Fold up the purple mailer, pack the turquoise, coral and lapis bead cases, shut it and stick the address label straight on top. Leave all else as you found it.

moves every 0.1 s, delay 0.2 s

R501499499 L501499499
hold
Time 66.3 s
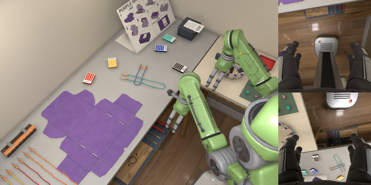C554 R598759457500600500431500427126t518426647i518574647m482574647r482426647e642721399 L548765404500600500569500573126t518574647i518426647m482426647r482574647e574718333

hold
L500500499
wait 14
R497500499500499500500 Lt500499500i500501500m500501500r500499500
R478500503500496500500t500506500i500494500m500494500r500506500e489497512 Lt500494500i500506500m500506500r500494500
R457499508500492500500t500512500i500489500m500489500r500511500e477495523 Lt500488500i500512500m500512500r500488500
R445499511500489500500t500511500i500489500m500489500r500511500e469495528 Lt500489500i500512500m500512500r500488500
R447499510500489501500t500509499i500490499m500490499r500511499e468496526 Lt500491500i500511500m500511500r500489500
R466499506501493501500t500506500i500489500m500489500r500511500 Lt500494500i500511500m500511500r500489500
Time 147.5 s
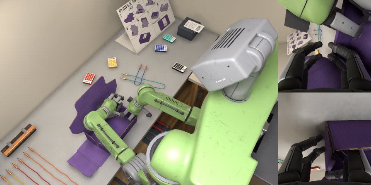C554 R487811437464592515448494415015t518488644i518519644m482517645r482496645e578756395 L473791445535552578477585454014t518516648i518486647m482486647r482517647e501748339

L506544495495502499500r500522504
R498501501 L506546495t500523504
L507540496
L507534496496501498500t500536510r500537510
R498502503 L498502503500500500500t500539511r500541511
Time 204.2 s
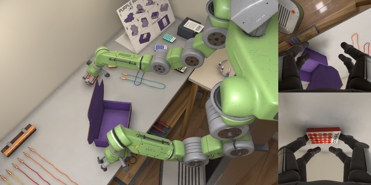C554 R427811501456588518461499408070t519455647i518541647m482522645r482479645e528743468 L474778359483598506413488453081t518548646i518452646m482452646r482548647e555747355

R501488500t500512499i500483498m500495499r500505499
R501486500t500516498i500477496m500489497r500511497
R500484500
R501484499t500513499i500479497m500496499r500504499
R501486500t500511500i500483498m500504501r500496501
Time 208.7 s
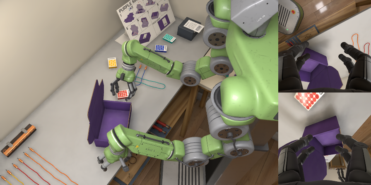C554 R478785451481590460591501459063t519460647i518539647m482539647r482461647e561751458 L474778359483598506413488453081t518548646i518452646m482452646r482548647e555747355

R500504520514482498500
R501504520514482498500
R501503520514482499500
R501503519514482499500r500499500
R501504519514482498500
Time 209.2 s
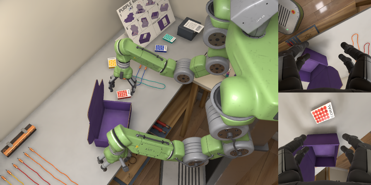C554 R478787462494598479599504490091t519446647i518553647m482553647r482447647e553749459 L474778359483598506413488453081t518548646i518452646m482452646r482548647e555747355

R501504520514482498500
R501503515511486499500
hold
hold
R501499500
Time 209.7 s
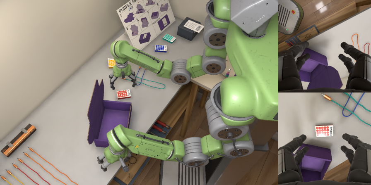C554 R478789471500600499598500519091t519446647i518553647m482553647r482446647e551751459 L474778359483598506413488453081t518548646i518452646m482452646r482548647e555747355

hold
R500509500
R500525499
R500536499
R500537499
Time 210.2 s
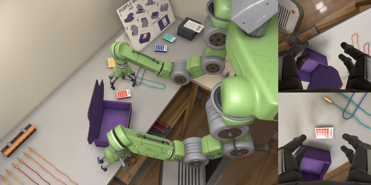C554 R478794471500600500598500519091t519446647i518553647m482553647r482446647e551753458 L474778359483598506413488453081t518548646i518452646m482452646r482548647e555747355

R501532500
R502527500
R501521500
R501518499
R501512499
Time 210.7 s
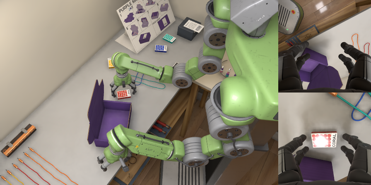C554 R478810471500600499598500519091t519446647i518553647m482553647r482446647e554757458 L474778359483598506413488453081t518548646i518452646m482452646r482548647e555747355

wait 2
Rt500501500i500499500
Rt500507500i500494500m500495500r500505500
Rt500512500i500488500m500489500r500511500
Rt500511500i500488500m500489500r500511500
Rt500507500i500488500m500488500r500511500
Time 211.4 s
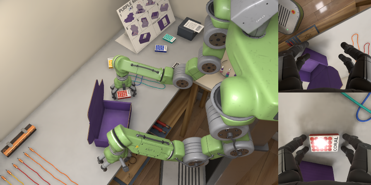C554 R478813471500600500598500519085t519450647i518551646m482552647r482449647e554758458 L474778359483598506413488453081t518548646i518452646m482452646r482548647e555747355

Rt500492500i500500501m500488500r500512500
Rt500494500i500498500m500498500r500501500
Rt500502500i500488499m500489499r500511499
Rt500513499i500478497m500480497r500521496
Rt500516499i500474496m500475496r500527495
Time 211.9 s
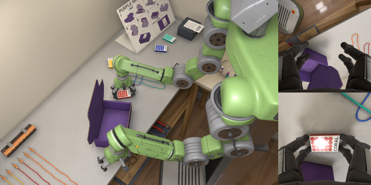C554 R478813471500600500598500519078t519451647i518545647m482544647r482456647e554758458 L474778359483598506413488453081t518548646i518452646m482452646r482548647e555747355

hold
Rm500476496
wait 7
R501495500
R501486500
R500473500
R501460500
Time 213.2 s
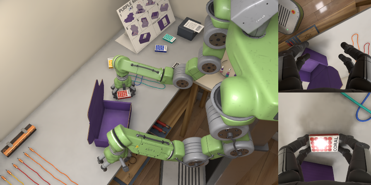C554 R478812471500600500598500519070t519456647i518542646m482542646r482456647e554757458 L474778359483598506413488453081t518548646i518452646m482452646r482548647e555747355

R501449501500501500500
R502442502500502499500
R504452500500507499500
R506473496500513499500
R504492478500514499500
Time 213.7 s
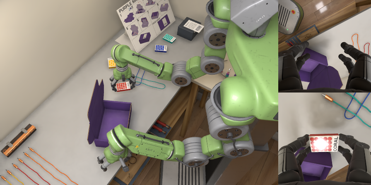C554 R478789471499600500599501517070t519456647i518541646m482542646r482456647e551750459 L474778359483598506413488453081t518548646i518452646m482452646r482548647e555747355

R498499455500510500500
R493501439500506500500
R491501434500504500500
R491502434499504500500
R492502435499504500500
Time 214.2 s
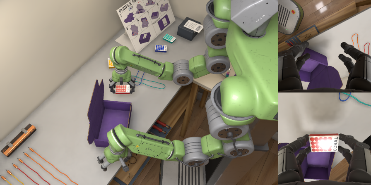C554 R478785453500600500600500499070t519456647i518541646m482542646r482456647e551747452 L474778359483598506413488453081t518548646i518452646m482452646r482548647e555747355

R492502436499504500500
R492501436499503500500
R491501436499503500500
R491501435499504501500
R494501451
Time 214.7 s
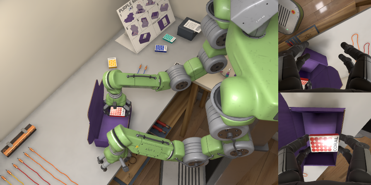C554 R473787419500600501600500492070t519456647i518541646m482542646r482456647e543743441 L474778359483598506413488453081t518548646i518452646m482452646r482548647e555747355

R498500476
R500499495499500500500
hold
hold
hold
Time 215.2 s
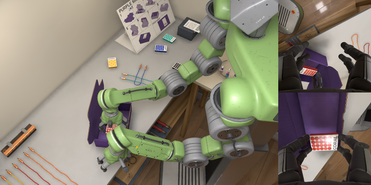C554 R471787403500600500599500489070t519456647i518541646m482542646r482457647e539740435 L474778358483598506413488453081t518548646i518452646m482452646r482548647e555747355

hold
hold
R500499502
hold
hold
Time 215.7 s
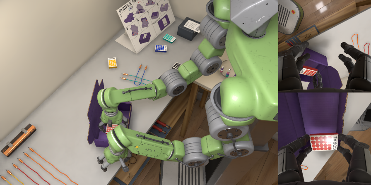C554 R471787403500600500599500489070t519456647i518541646m482542646r482457647e539740435 L474778358483598506413488453081t518548646i518452646m482452646r482548647e555747355

Re503487502
Re502487501 Le499501500
hold
hold
R498518501
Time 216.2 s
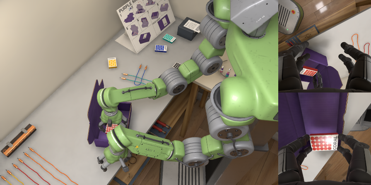C554 R471787403500600500599500489070t519456647i518541646m482542646r482457647e539737435 L474778358483598506413488453081t518548646i518452646m482452646r482548647e555747355

R495535501
R493542502
R493537501
R496531501
R498526501
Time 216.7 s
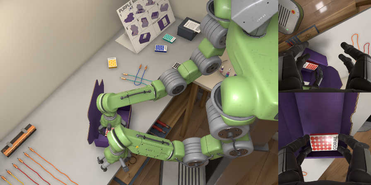C554 R468800403501600500599499489070t519456647i518541646m482542646r482457647e538741435 L474778358483598506413488453081t518548646i518452646m482452646r482548647e555747355

R499520501
R500516501
R500509501
hold
R502505501
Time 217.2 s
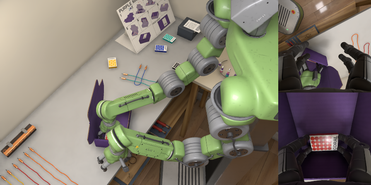C554 R466811404500600500599500489070t519456647i518541646m482542646r482457647e537743435 L474778358483598506413488453081t518548646i518452646m482452646r482548647e555747355

hold
Rt500509500i500482498m500482498r500520498
Rt500503500i500494500m500494500r500507500
Rt500499500i500501500m500501500r500499500
Rt500499500i500501500m500501500r500499500
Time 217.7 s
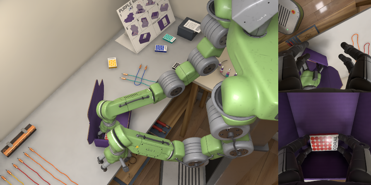C554 R466811404500600500599500489070t519455647i518542646m482543646r482457647e537743435 L474778359483598506413488453081t518548646i518452646m482452646r482548647e555747355

Rt500498500i500501500m500501500r500498500
Rt500498500i500502500m500502500r500498500
Rt500496500i500503500m500503500r500496500
Rt500498500i500504500r500496500
Ri500504500r500496500
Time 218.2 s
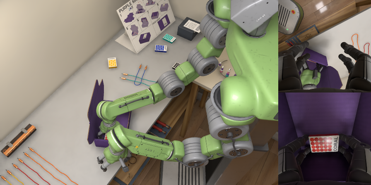C554 R467812404500600500599500489076t519452647i518544646m482545646r482454646e537744435 L474778358483598506413488453081t518548646i518452646m482452646r482548647e555747355

hold
Ri500503500
hold
R501497500
R503481500
R505463500m500502500r500500501
R507451500r500501500
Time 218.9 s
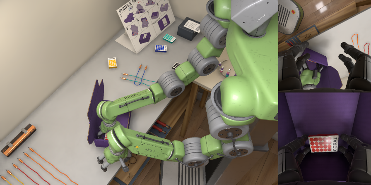C554 R467810404500600500599500489082t519451647i518548646m482547646r482450646e538743435 L474778358483598506413488453081t518548646i518452646m482452646r482548647e555747355

R509449501
R510453507500504500500
R511462517500510500500
R513478536500519499500
R515491552500527499500
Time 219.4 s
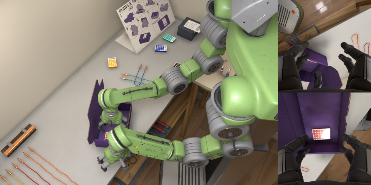C554 R471787406499600500599501483082t519451647i518549646m482549646r482451647e542738437 L474778358483598506413488453081t518548646i518452646m482452646r482548647e555747355

R516498561500533499500
R517499563500534499500
R517500563500534499500
R517500563501534499500
R516500563501534499500
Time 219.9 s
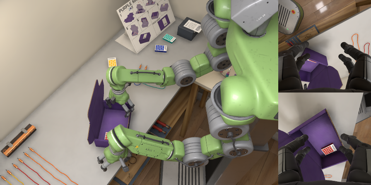C554 R479785435499600499576500435082t519451647i518549646m482549646r482451647e553738449 L474778359483598506413488453081t518548646i518452646m482452646r482548647e555747355

R516500563501534499500
R516500563501534500500
R517499563501534500500e510502511
R517500563501535500500
R516500563501535500500
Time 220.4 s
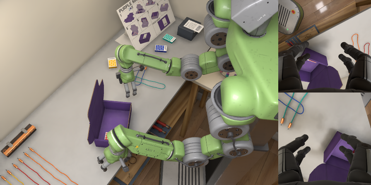C554 R486785467500600499526500403082t519451647i518549646m482549646r482451647e561738456 L474778359483598506413488453081t518548646i518452646m482452646r482548647e555747355

R516499563501534499500
R517499563501534499500
R521500560501534500500
R525501559501534500500
R531501556501534500500
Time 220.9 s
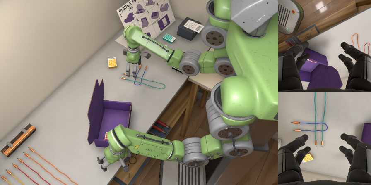C554 R495785499500600499466500406082t519451647i518549646m482549646r482451647e561737463 L474778359483598506413488453081t518548646i518452646m482452646r482548647e555748355

R535501554501534500500
R537502553501534500500
R537502553501534500500
R537503553501534500500
R537503553501534499500
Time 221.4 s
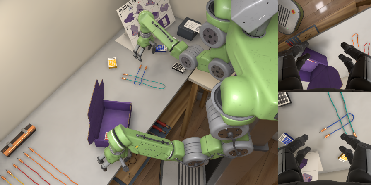C554 R512786527500600499419499441082t519451647i518549646m482549646r482451647e563735471 L474778359483598506413488453081t518548646i518452646m482452646r482548647e555748355

R537502553501534499500e500498527
R537501553501534500500e501497530
R537502552501533500500e502495532
R538502552501533499500e502491535
R537502553501534499500e504491538 Le502495500
